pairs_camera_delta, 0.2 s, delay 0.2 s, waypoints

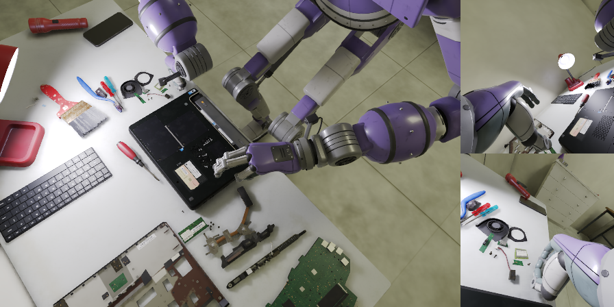R -159 -206 975, -8 45 89, -43 -82 38, 0, tips 18 39 106, 19 53 108, 6 45 64, -10 42 58. L 8 39 699, -66 44 61, 73 17 67, 71, tips 15 -4 125, 24 -89 126, 7 -90 125, -10 -40 66. Base. Camera 788, 8 -45 -89

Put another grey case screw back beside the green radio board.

R: position x=+1 y=-5 z=-9 rotation rx=-0.8 ry=+2.5 rz=+3.7 thumb thumb_x=+0 thumb_y=+3 thumb_z=-1 index index_x=+0 index_y=-3 index_z=-2 middle middle_x=+0 middle_y=+0 middle_z=+0 ring ring_x=+0 ring_y=-1 ring_z=+1 | L: position x=+0 y=-1 z=-1 grip=+1 thumb thumb_x=+0 thumb_y=+0 thumb_z=+0 middle middle_x=+0 middle_y=+0 middle_z=+0 ring ring_x=+0 ring_y=+0 ring_z=+0 | base forward=+0 left=+0 turn_left=+0.0
